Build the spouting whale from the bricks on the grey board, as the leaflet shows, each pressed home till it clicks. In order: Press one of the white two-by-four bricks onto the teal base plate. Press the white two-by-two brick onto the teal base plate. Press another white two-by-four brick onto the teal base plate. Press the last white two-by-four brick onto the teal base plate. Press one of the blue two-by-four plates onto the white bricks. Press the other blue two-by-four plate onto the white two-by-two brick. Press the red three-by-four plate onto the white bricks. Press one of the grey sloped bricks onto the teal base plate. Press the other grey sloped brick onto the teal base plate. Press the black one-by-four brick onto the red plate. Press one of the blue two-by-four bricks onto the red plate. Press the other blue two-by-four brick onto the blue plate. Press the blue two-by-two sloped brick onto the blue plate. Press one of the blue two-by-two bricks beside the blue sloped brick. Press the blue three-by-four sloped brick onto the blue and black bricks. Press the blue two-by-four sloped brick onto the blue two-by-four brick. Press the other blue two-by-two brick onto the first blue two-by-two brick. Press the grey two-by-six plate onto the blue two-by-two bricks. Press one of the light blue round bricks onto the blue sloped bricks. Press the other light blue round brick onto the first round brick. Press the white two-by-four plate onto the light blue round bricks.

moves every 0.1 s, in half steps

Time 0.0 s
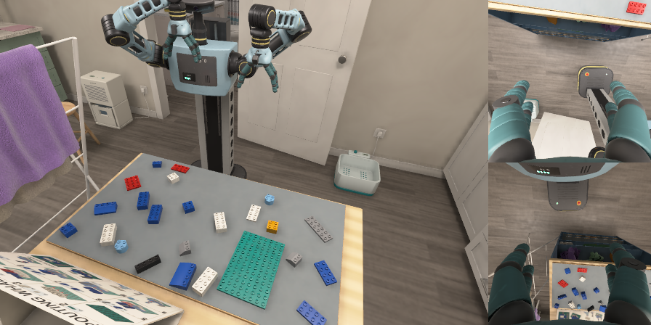C538 R442582523500600500597500477112t519434631i519566631m481566631r481434631e376563536 L517593483500600500403500524112t519566631i519434631m481434631r481566631e557556546

R498500504 L498498502
R498494504 L498494502
R498482502e500484500 L498482504e500484498
R498466502e500466500 L500466504e500466500
R500450504e502452500 L500448504e500450500
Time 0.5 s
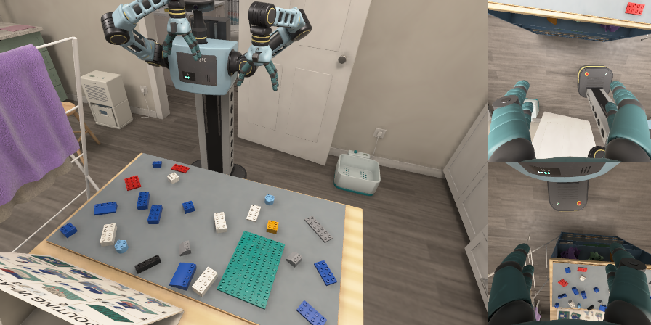C538 R442579523500600500597500476112t519434631i519566631m481566631r481434631e376560537 L517590483500600500403500524112t519566631i519434631m481434631r481566631e557554546

R500436504e504444500 L500436504e496444500
R498438504e504444500 L498436504e496444498
R498442502e502446500 L498440502e496444498
R498446502e500448500 L498446502e498446498
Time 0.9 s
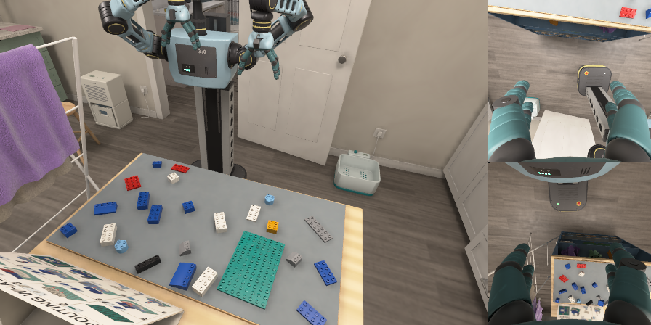C538 R442569523500600500597500477112t519434631i519566631m481566631r481434631e376551537 L517580483500600500403500524112t519566631i519434631m481434631r481566631e556544546

R498448502e500448500 L498448502e500448498
R498448504e500450498 L498448504e500448498
R498450504e498450498 L498450504e500448498
R498458504e496452498 L498458504e502450498
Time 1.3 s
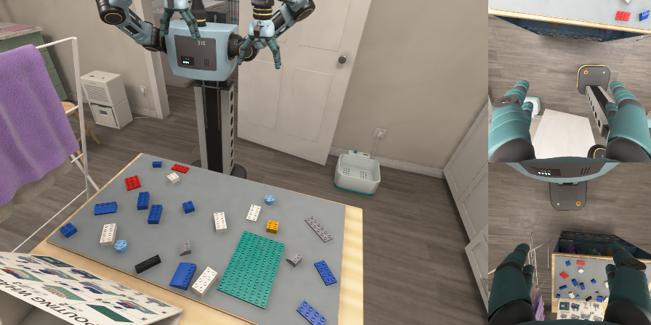C538 R442560523500600500597500477112t519434631i519566631m481566631r481434631e376542537 L517571483500600500403500524112t519566631i519434631m481434631r481566631e556535546

R498474502e496466498 L498472502e502466498
hold
hold
hold
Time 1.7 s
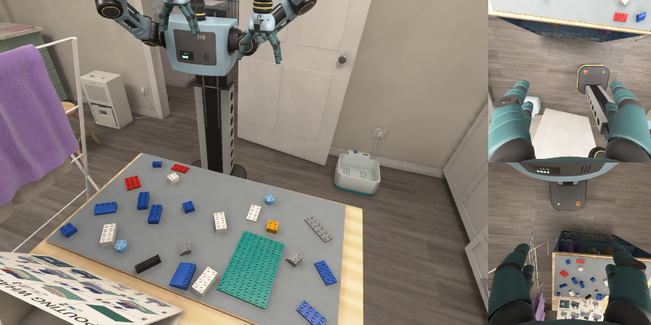C538 R442557523500600500597500477112t519434631i519566631m481566631r481434631e376537537 L517568483500600500403500524112t519566631i519434631m481434631r481566631e557531546

hold
hold
hold
L498498504e511518485
Le520534471
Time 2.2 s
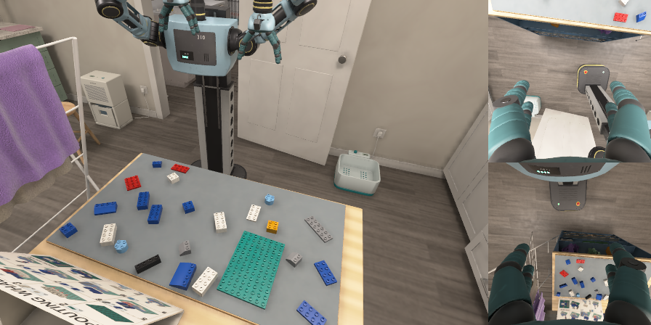C538 R442557523500600500597500477112t519434631i519566631m481566631r481434631e376537537 L517568483500600500403500524112t519566631i519434631m481434631r481566631e557532545

Le524546463
R496502502500506500500 L504516502e528550470
R488508499500522500500 L514550505e535560482
R476518497500546500500 L523586509
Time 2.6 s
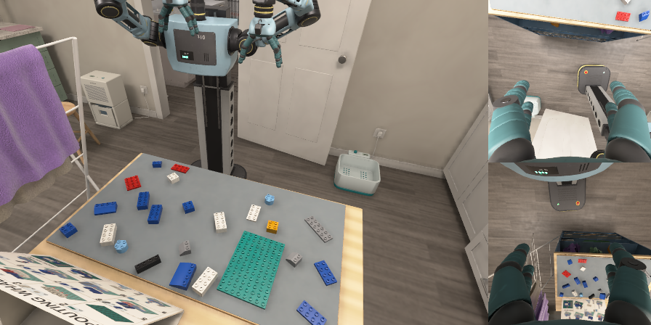C538 R441558523500600500595500469112t519434631i519566631m481566631r481434631e375537537 L518573483500600500403500523112t519566631i519434631m481434631r481566631e562540540

R464528494500574500500 L531610512
R458536491498598500500e448486535 L535624514
R455538489500614500500e447478545 L539634516
R457536489500618500500e453478545 L541636521
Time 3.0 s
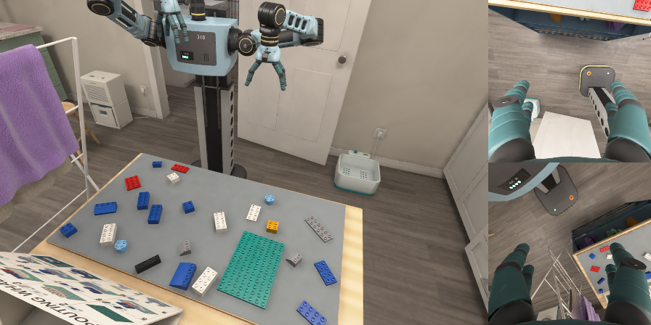C538 R434564521500600500563500422112t519434631i519566631m481566631r481434631e367536541 L525595485499600500403499523112t519566631i519434631m481434631r481566631e571560541

R460530492500616500500e462486536 L541634525e516702507
R465528490498612500500e468488532 L544630531e502672536
R464528492498616500500e472488532 L557632546e499634580
R464528494498620500500e476488533 L572630562e497606618
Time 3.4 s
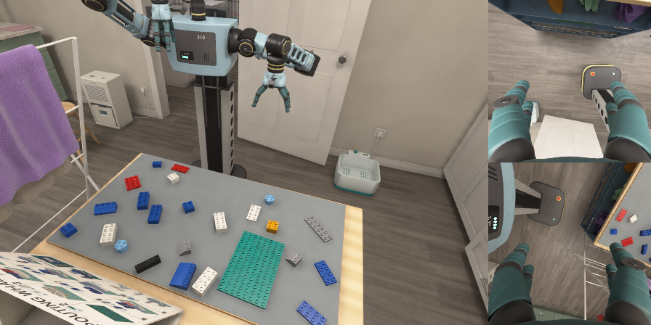C538 R428569518500600500498500400112t519434631i519566631m481566631r481434631e361533548 L533618490498600500403498524112t519566631i519434631m481434631r481566631e573592545

R466528496500622500500e478488533 L587622581e493578650
R466526494500624500500e482486531 L598610600e482556671
R468526492500624500500e484486531 L609594621e459546686
R466526492498624500500e486486531 L614582637e434536690
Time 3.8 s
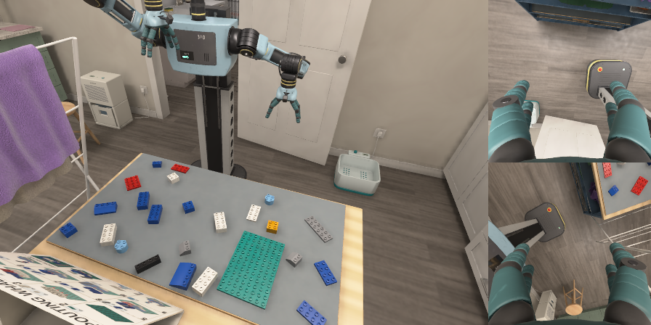C538 R423574517500600500431500428112t519434631i519566631m481566631r481434631e357531553 L550637507498600499403498523112t519566631i519434631m481434631r481566631e569606574

R466526492498624500500e488486529 L611576649e409532681
R466526492500624500500e489492523 L599578652e394516664
R468526492500624500500 L571594643e384516635
R470526492500624500500 L542614627e374528603
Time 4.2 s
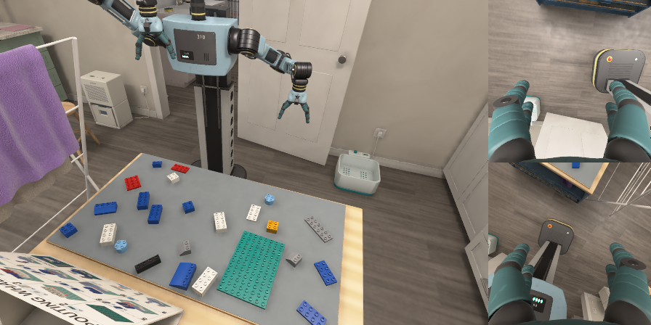C538 R417579515500600501400500494112t519434631i519566631m481566631r481434631e355530558 L566652532499600499403499523112t519566631i519434631m481434631r481566631e552611603

R470526492500624502500 L506640605e365544572
R468526492500624502500 L473660585e357556543
R468526492500624502500 L444676563502500502500e372548524
R468526492498624500500 L425684550502502506500e393536510
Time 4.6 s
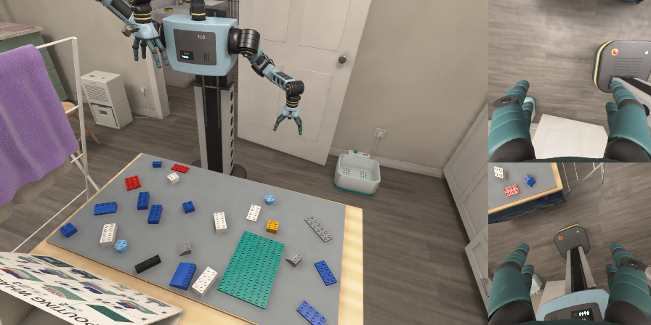C538 R412584514500600501423500564112t519434631i519566631m481566631r481434631e355527563 L561680546498600500403498523112t519566631i519434631m481434631r481566631e529619613

R468526492498624500500e495494518 L411686541504502508500e418528501
R469526490500626500500e486508507 L406680536504502508500e442522494
R469526490500626500500e482514501 L406670536502500508500e455522489
R469528490500624500500e482516499 L408658534502500508500e461524484
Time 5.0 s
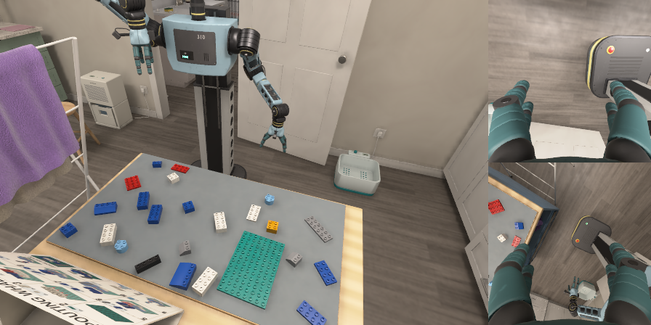C538 R407588512501600500488500599112t519434631i519566631m481566631r481434631e353527565 L546711552493600502403493523112t519566631i519434631m481434631r481566631e517624612

R469530490500624502500e478520497 L412646535502500508500e463528476
R466530492500624502500e478522497 L414636533502500508500e481528475
R465532490500624500500e478522499 L420624531502500508500e496526474
R465534490500624500500e482516503 L426614532502500508500e496528468
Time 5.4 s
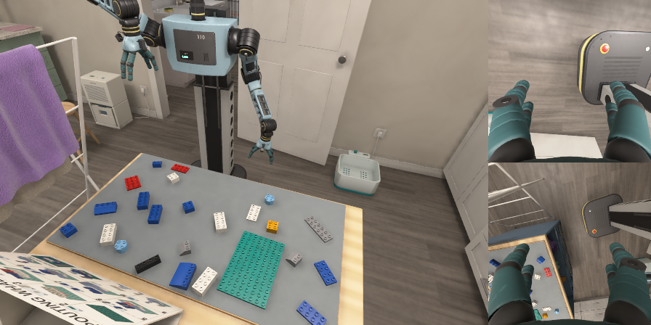C538 R401594510501600500558500581112t519434631i519566631m481566631r481434631e349531565 L531735557488599503404488523112t519566631i519434631m481434631r481566631e513629607

R465536490500622500500e480518501 L432604530
R463540490500616500500e478526499 L436596528500500506500
R463542490500604500500e476528497 L440586524500500506500
R465542490500590500500e476532495 L449574523502500506500
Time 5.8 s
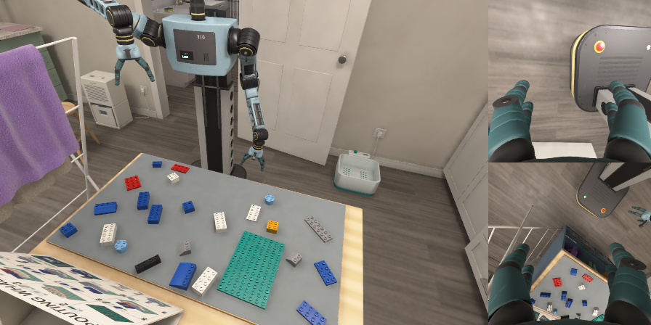C538 R394601508501600500596499527112t519434631i519566631m481566631r481434631e345535565 L520752562484599504404484523112t519566631i519434631m481434631r481566631e511634600

R469544490500574500500e478530493 L467548514
R474544492500558500500e484526495
R482538497500538502500
R490530499500522502500 L500500502
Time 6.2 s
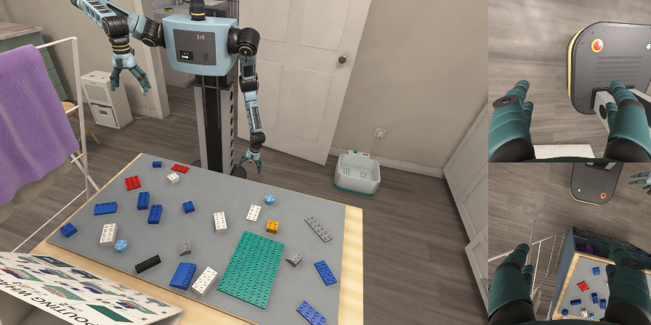C538 R390608506500600500600500494112t519434631i519566631m481566631r481434631e342539564 L517756563483598504404483523112t519566631i519434631m481434631r481566631e511636596

R498516502
hold
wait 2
R500500502
hold
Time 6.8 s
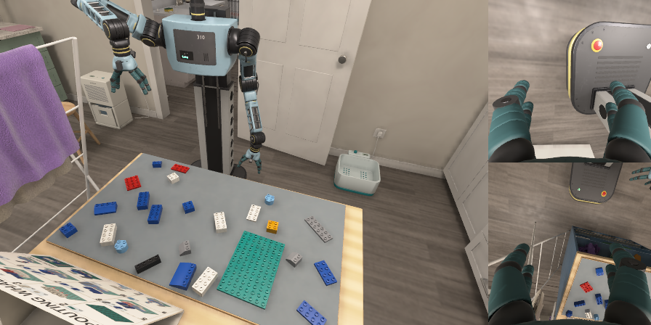C538 R390610506500600500600500492112t519434631i519566631m481566631r481434631e342540564 L517756563483598504404483523112t519566631i519434631m481434631r481566631e510636597

B502502501
B505506504
B511512508
R504500496500500500500 B517518512
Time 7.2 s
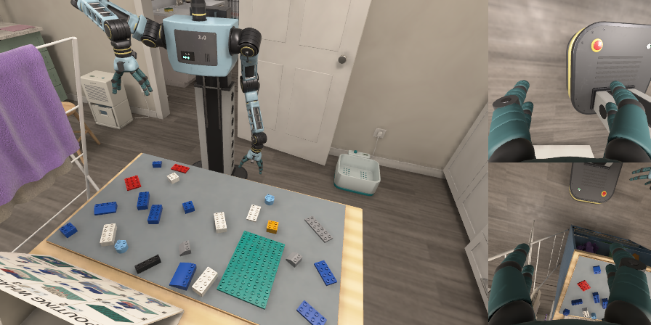C538 R392610503500600500600500493112t519434631i519566631m481566631r481434631e344540560 L519756561483599504404483522112t519566631i519434631m481434631r481566631e512636594

B522524515
B527529519
B531534523
B535539526
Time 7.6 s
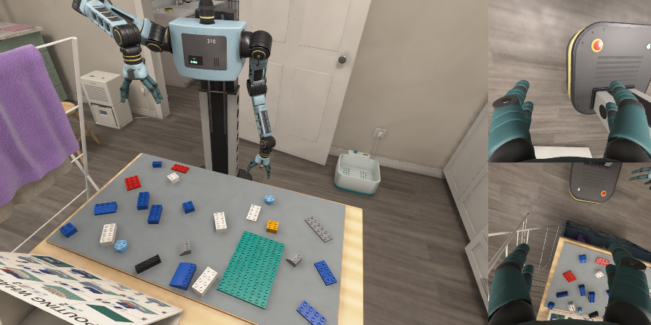C538 R407610486500600500600500499112t519434631i519566631m481566631r481434631e355540540 L530756551483598503403483516112t519566631i519434631m481434631r481566631e521636584

B539543528
B542546530
B544549532
B546552533
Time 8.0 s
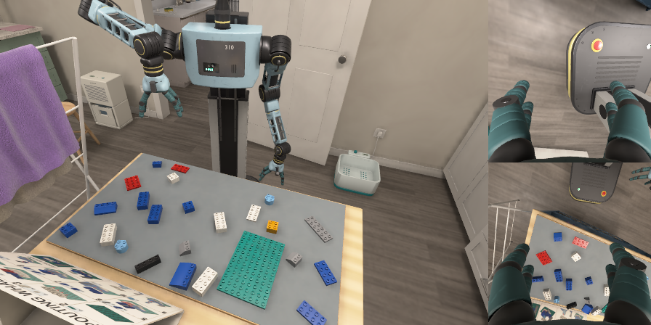C538 R432610460500600500600500508112t519434631i519566631m481566631r481434631e376540510 L549756536483598502402483508112t519566631i519434631m481434631r481566631e537636568

B547553534
B547553534
R503498503 B547553535
B547553534
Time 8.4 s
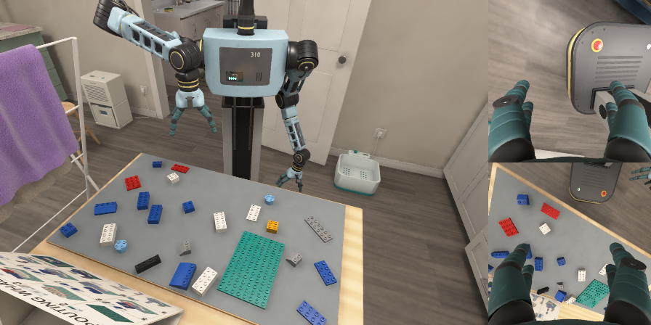C538 R464610434500600500598500518112t519434631i519566631m481566631r481434631e403540477 L572756522483598500402483498112t519566631i519434631m481434631r481566631e557636552

B546551533
B544549531
B541546530
B538542527
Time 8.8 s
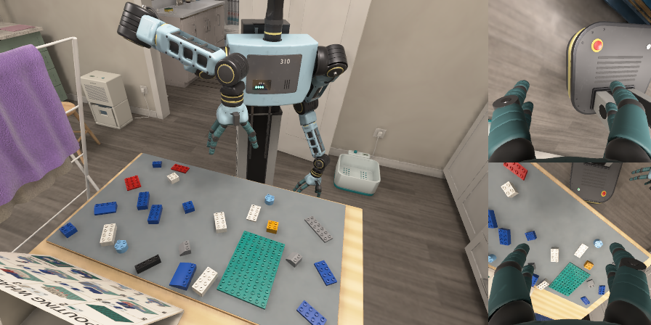C538 R500610410500600500596500528112t519434631i519566631m481566631r481434631e431540450 L598756509483598498402482487112t519566631i519434631m481434631r481566631e578636539

B534537525
B530533522
B525528518
B520522514
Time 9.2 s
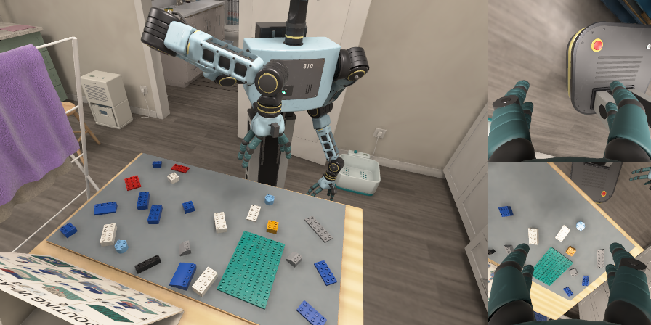C538 R522610398500600500594500534112t519434631i519566631m481566631r481434631e452540432 L613756503483598497403482481112t519566631i519434631m481434631r481566631e592636531

B515516511
B510511507
hold
hold
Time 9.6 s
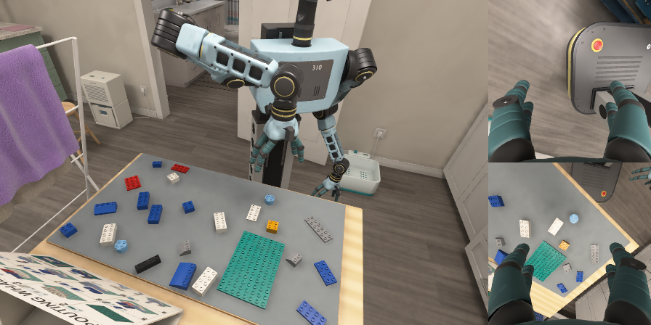C538 R528610395500600500593500536112t519434631i519566631m481566631r481434631e459540427 L618756501483598497404482480112t519566631i519434631m481434631r481566631e597636529

hold
hold
hold
hold
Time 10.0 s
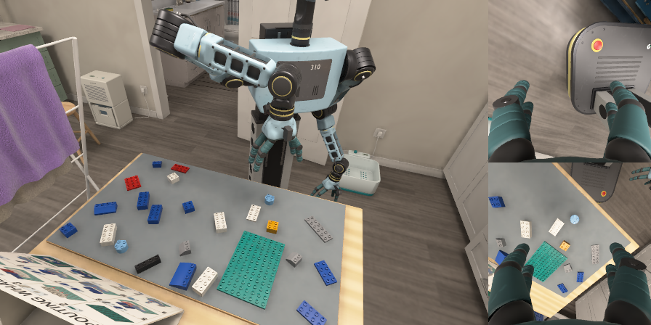C538 R527610395500600500593500536112t519434631i519566631m481566631r481434631e459540427 L617756501483598497404483480112t519566631i519434631m481434631r481566631e597636529

hold
hold
E499500
E485505
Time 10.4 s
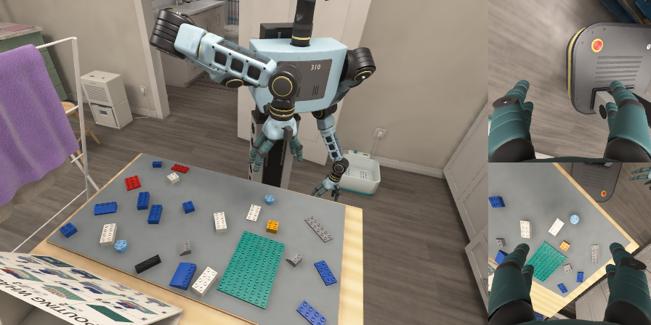C538 R527610395500600500593500536112t519434631i519566631m481566631r481434631e459540427 L617756501483598497404483480112t519566631i519434631m481434631r481566631e597636529

E457515
E422528
E392539
E373546
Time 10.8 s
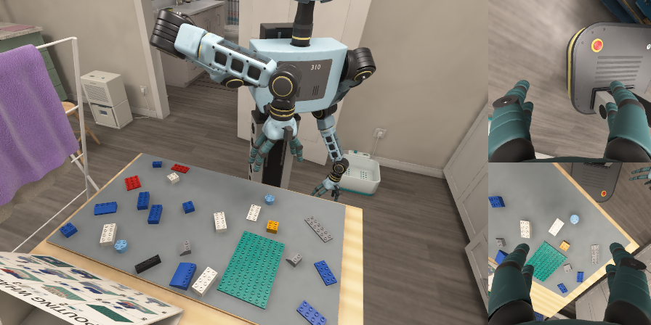C538 R527610395500600500593500536112t519434631i519566631m481566631r481434631e459540427 L617756501483598497404483480112t519566631i519434631m481434631r481566631e597636529

E370547
E382542
E410532
E446519
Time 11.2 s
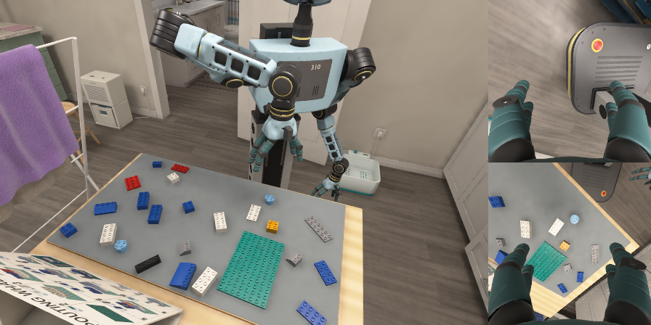C538 R527610395500600500593500536112t519434631i519566631m481566631r481434631e459540427 L617756501483598497404483480112t519566631i519434631m481434631r481566631e597636529

hold
hold
hold
hold
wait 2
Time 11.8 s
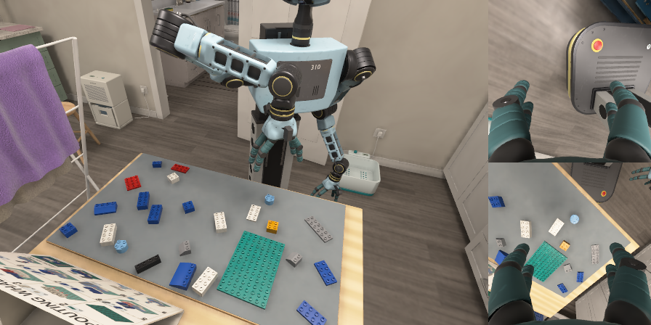C538 R527610395500600500593500536112t519434631i519566631m481566631r481434631e459540427 L617756501483598497404483480112t519566631i519434631m481434631r481566631e597636529

R496508501500484500500t500507500i500493500m500493500r500507500
R492518501500464500500t500512500i500488500m500488500r500512500e486526491
R485530501500432500500t500511500i500489500m500489500r500511500e478542487
R481536501500406500500t500511500i500489500m500489500r500511500
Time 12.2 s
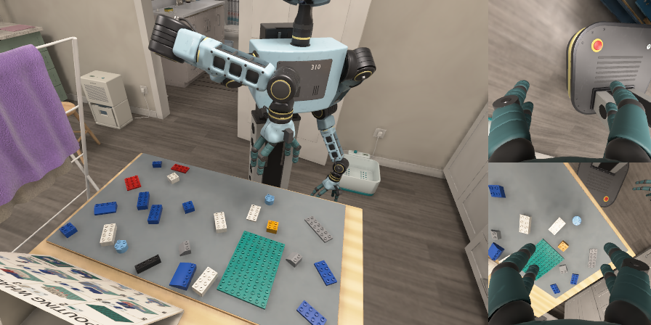C538 R526613395500600500585500552095t519445631i519556632m481556632r481444632e457543426 L617756501483598497404483480112t519566631i519434631m481434631r481566631e597636529

R479540502500386500500t500511500i500489500m500489500r500511500
R481540501500376500500t500507500i500494500m500494500r500506500
R483538500498372501500i500495500m500495500r500505500
R484536502498370501500t500503500e484528498
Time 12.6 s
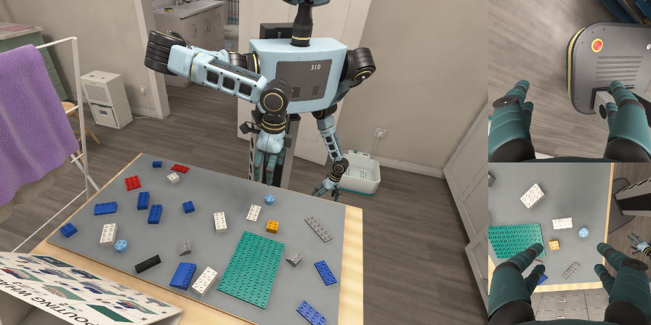C538 R523619395500600501539499592077t519454631i519547632m481547632r481453632e453551424 L617756501483598497404483480112t519566631i519434631m481434631r481566631e597636529

R484534502498370501500i500496500m500496500r500504500e485522501
R484532502500370500500t500501500i500498500m500498500r500502500
R484532502500370500500t500505500i500492500m500492500r500508500
R485532501500370500500t500501500i500499500m500498500r500502500
